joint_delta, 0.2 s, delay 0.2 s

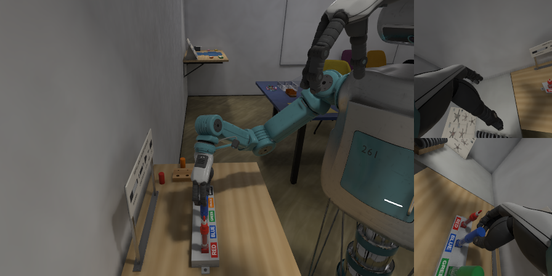R joints 32 32 -4 100 54 -89 -23, 511 -290 964, -1 1 -100, 78 62 0, 19, tips 15 29 124, 24 64 125, 6 63 125. L joints 123 7 -60 75 72 -115 61, 472 28 1383, 0 0 -100, -100 0 0, 96, tips 15 12 123, 21 -106 124, 4 -106 125. Torso joints 350. Base. Camera 834 252 1465, -48 -77 -43, -85 53 -1

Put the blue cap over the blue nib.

R524502491510497480517510t500494500i500507500m500508500 B500500500
